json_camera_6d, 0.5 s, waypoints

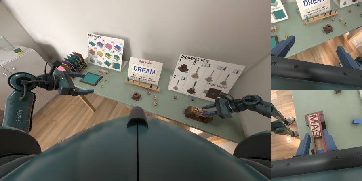R 446 132 589, -51 35 79, 37 -74 57, 34. L -258 -38 474, 58 -4 82, 58 72 -38, 110. Base. Camera 647, 0 -61 -79
{"right": {"position": [0.446, 0.132, 0.589], "rotation": [-0.781, -0.575, -0.245, 0.366, -0.739, 0.566], "gripper": 0.034}, "left": {"position": [-0.258, -0.038, 0.474], "rotation": [0.571, -0.696, -0.436, 0.583, 0.717, -0.381], "gripper": 0.110}, "base": [0.000, 0.000, 0.000]}

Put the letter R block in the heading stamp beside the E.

{"right": {"position": [0.435, 0.105, 0.565], "rotation": [-0.783, -0.569, -0.249, 0.358, -0.741, 0.568], "gripper": 0.038}, "left": {"position": [-0.258, -0.038, 0.474], "rotation": [0.571, -0.696, -0.436, 0.583, 0.718, -0.381], "gripper": 0.110}, "base": [0.000, 0.000, 0.000]}
